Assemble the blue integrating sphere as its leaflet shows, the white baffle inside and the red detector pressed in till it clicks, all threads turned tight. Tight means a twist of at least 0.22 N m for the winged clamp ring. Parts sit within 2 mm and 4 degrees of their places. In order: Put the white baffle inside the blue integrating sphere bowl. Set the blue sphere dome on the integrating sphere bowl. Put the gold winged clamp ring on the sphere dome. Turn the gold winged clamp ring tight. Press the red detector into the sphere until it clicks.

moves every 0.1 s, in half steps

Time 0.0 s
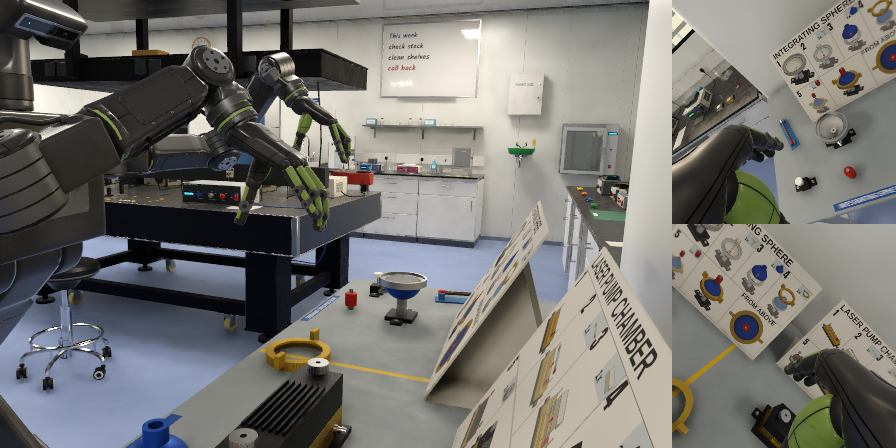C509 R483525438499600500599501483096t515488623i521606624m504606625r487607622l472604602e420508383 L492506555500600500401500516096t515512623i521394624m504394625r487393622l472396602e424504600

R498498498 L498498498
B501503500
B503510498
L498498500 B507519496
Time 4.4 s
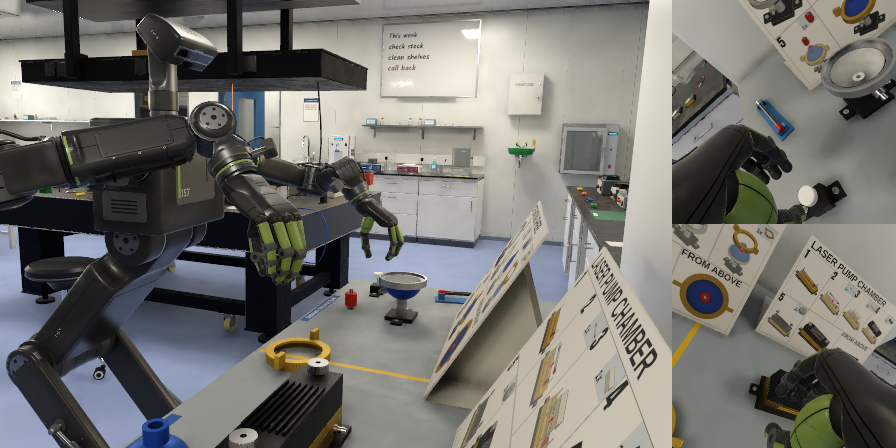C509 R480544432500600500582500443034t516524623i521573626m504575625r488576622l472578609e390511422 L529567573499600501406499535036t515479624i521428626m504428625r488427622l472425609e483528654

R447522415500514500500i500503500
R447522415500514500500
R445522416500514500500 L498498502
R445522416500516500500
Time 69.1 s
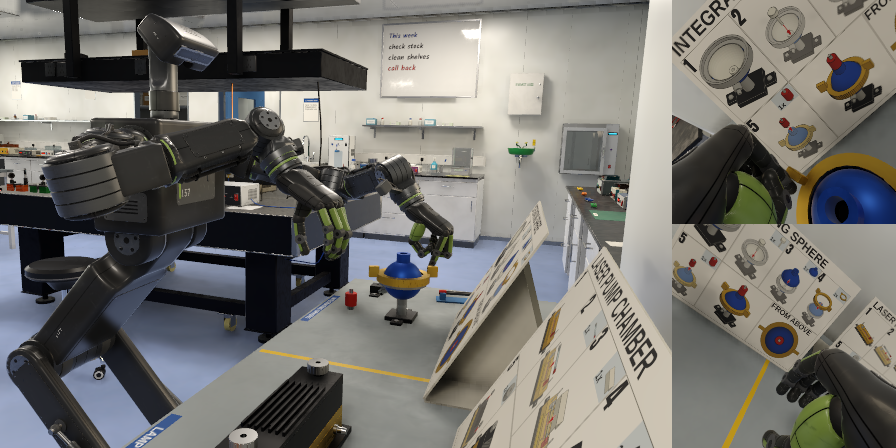C509 R496543471500600500593499464039t515520624i521574625m504574625r487574622l472577609e420512426 L556563530499600500410499543000t521456580i517453624m506456575r490460567l478461560e500528608

L469496402
L435496418
L412498445
L398498481e497514505
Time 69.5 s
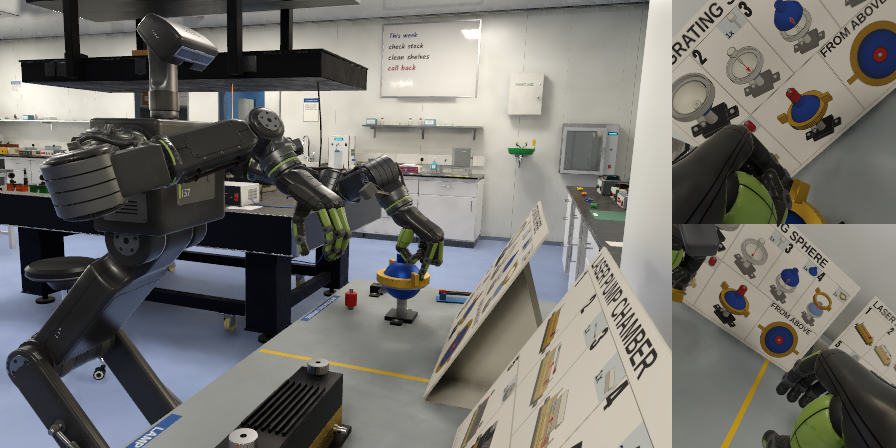C509 R496543470501600500593500464039t515520624i521574625m504574625r487574622l472577609e420512426 L544563512500600500410500543000t521456580i517451625m506456575r490460567l478461560e499528595

L397498518i499500500e499516533
L409500552e498520558
L431500580i500502499
L462500600
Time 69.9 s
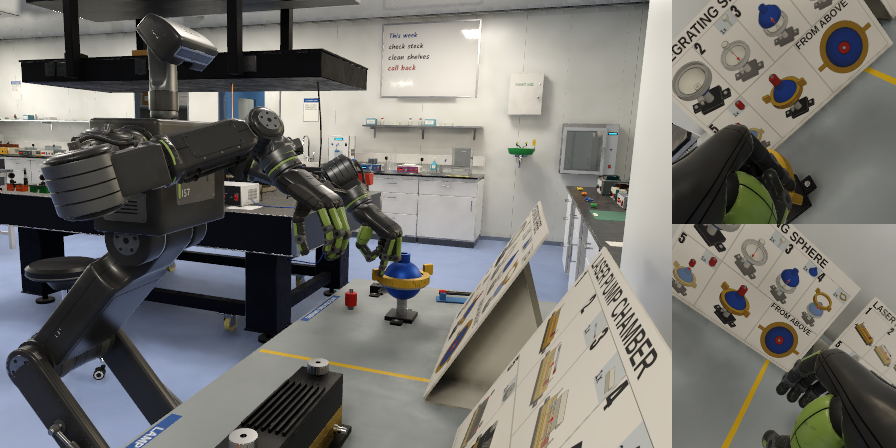C509 R496543471501600500593499464039t515520624i521574625m504574625r487574622l472577609e420512426 L525563521501600500410501543000t521456580i517450625m506456575r490460567l478461560e498532607

L498498607
L534500601i499499501
L565500582i499498501
L589500554i500501500
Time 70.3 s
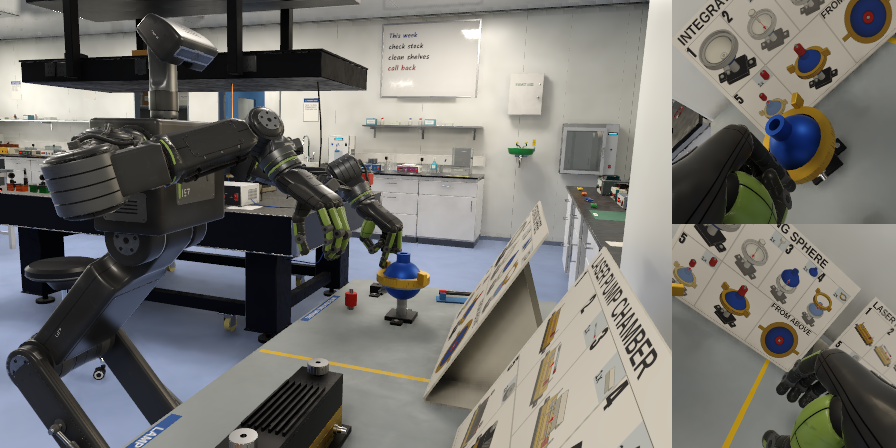C509 R496543471501600500593499464039t515520624i521574625m504574625r487574622l472577609e420512426 L531563541500600500410500543000t521456580i517450625m506456575r490460567l478461560e496533626

L600498519i500503499e509478494
L600498480
L585496447
L560498418
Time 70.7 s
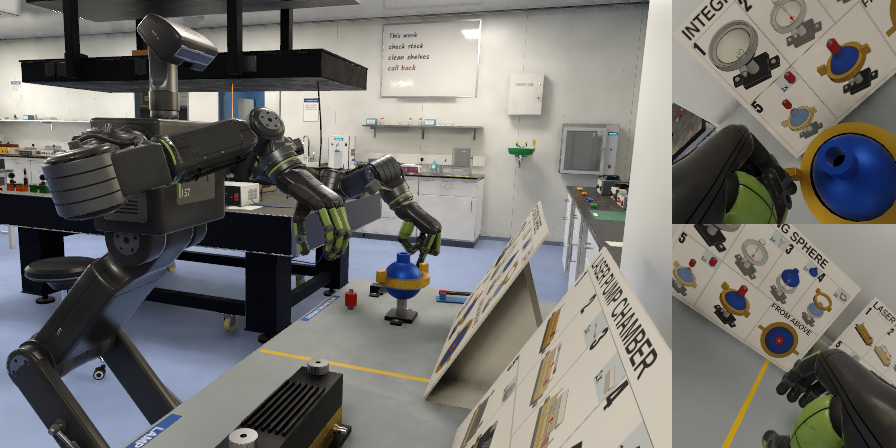C509 R496543471500600500593499464039t515520624i521574625m504574625r487574622l472577609e420512426 L552563539499600500410499543000t521456580i517454624m506456575r490460567l478461560e499529617

L526498400
L488496396i500499500
L455496403500500498500
L425496426e496500452
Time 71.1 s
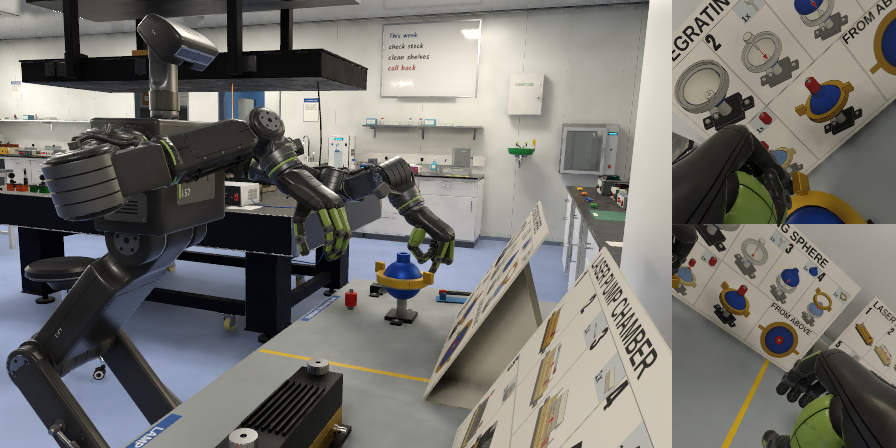C509 R496543471500600500593500464039t515520624i521574625m504574625r487574622l472577609e420512426 L552563518499600500410499543000t521456580i517454624m506456575r490460567l478461560e499527597

L405498457i499500500
L395498496i500499501
L400498532
L418498565i500501500
